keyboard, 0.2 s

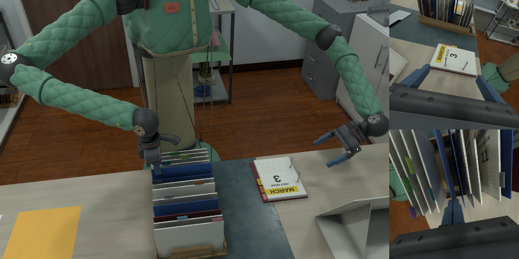R -153 833 842, 9 100 1, 13 0 -99, 1. L 453 885 964, -84 54 -10, -12 0 99, 110. Base. Camera 1012, -2 62 79, 100 3 0

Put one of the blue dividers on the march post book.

R> r44 w1 x1
